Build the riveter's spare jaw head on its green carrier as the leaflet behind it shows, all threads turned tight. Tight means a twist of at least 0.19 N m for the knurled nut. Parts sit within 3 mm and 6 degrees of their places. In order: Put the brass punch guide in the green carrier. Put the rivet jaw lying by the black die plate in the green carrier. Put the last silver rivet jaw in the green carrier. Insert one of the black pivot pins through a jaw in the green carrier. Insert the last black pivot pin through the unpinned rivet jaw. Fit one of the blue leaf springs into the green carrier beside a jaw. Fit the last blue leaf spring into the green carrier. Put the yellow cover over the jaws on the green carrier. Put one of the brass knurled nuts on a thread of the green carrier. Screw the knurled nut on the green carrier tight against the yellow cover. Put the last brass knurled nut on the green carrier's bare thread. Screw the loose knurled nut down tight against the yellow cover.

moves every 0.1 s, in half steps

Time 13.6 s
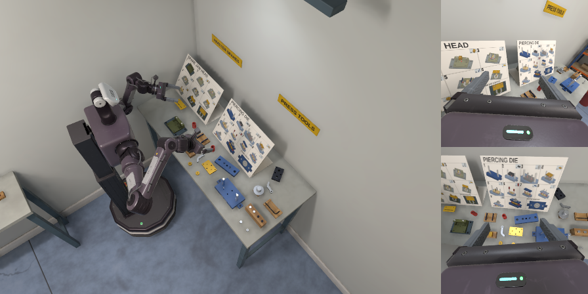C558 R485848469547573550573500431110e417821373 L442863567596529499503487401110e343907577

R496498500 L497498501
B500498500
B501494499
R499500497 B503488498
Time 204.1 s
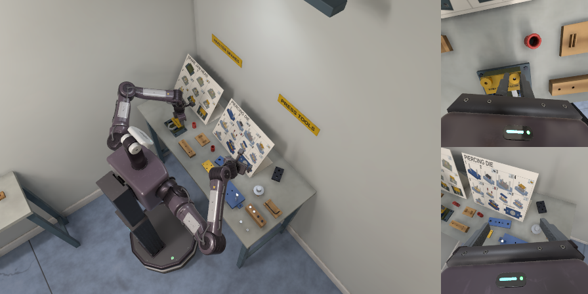C558 R534848441530573561590500456110e498823330 L442922556501600501529501404022e374824537

L497500494500608503500e508502500
L497500497499610501500
L498500496500610500500e506500500
L498500496500592500500e503510503
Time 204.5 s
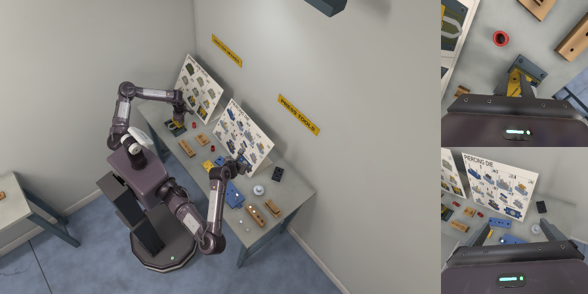C558 R534848441530573561590500456110e498823330 L442923556500600501461501408024e375824537

L497500497499552501500
hold
L497500497500504500500
hold
hold
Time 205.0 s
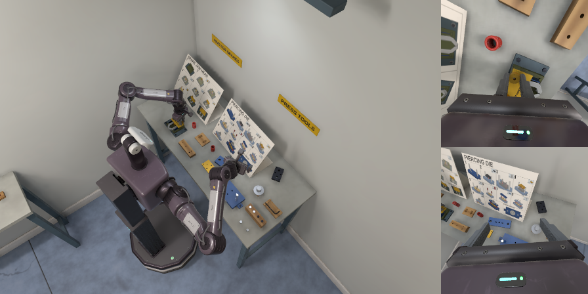C558 R534848441530573561590500456110e498823330 L442923556500600501442501419022e375825537

L497500497500534500500
L497500497500562500500
L497500497500550500500
L497500497
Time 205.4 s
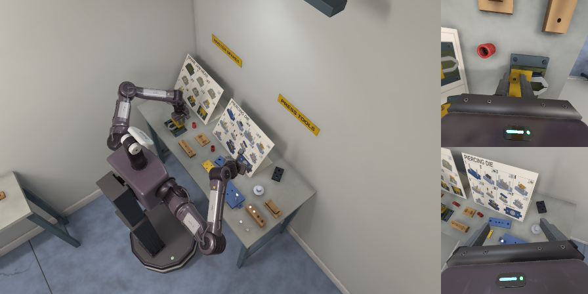C558 R534848441530573561590500456110e498823330 L442923556500600501421501438024e375824537

hold
hold
L497500497500502500510
L497500497500502500508
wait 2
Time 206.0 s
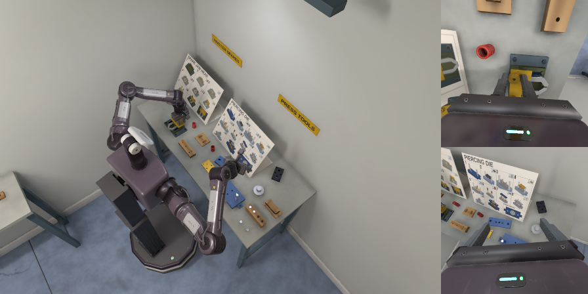C558 R534848441530573561590500456110e498823330 L441923555500600501420500440034e375824537

hold
hold
hold
hold
L497488500500500500528
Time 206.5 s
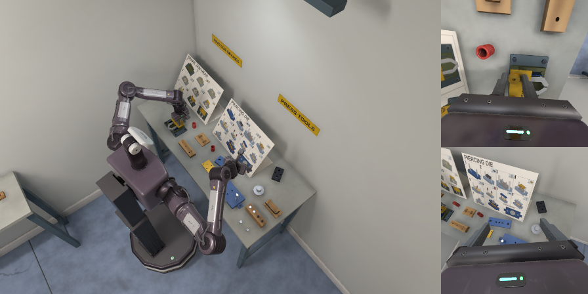C558 R534848441530573561590500456110e498823330 L441923555500600501420501440032e375824537

L497476500
L499458499503500497500
L494444495507500496500
L483436489515500490500
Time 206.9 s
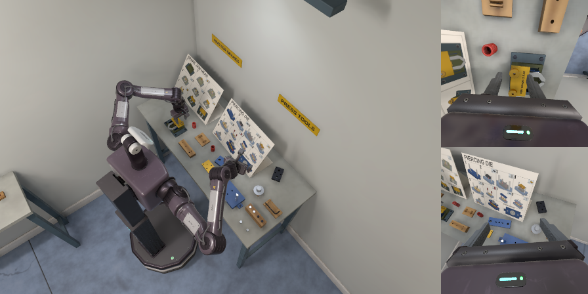C558 R534848441530573561590500456110e498823330 L441915555502600503420503440059e372820536

L471436481522500485500
L462446476525500482500
L459458473523500484500
L462468476518500487500
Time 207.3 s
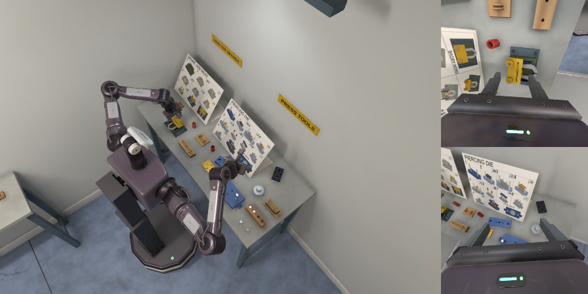C558 R533848441530573561590500456110e498823330 L434903550514597521422524443060e353819533

L470474480512500490500
L478482485508500494500
L485490489506500497500
L493496493
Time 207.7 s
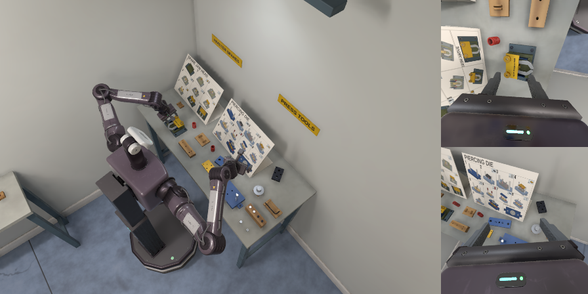C558 R534848441530573561590500456110e498822330 L429899547520594528423532445060e343822530

hold
L499498499
hold
hold
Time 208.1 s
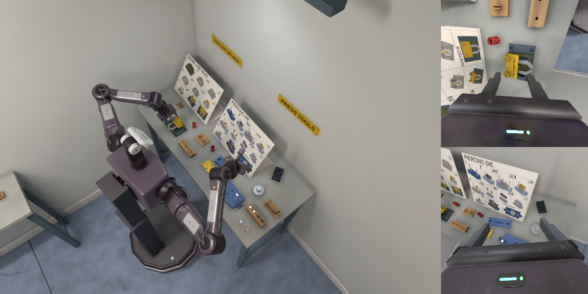C558 R534848441530573561590500456110e498822330 L429898547519594528423532445060e343822530

hold
hold
hold
hold
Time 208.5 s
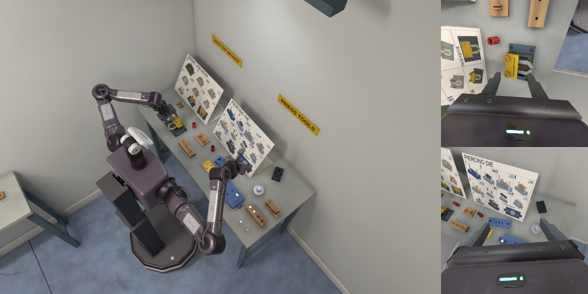C558 R534848441530573561590500456110e498822330 L429898547519594528423532445060e343822530

done
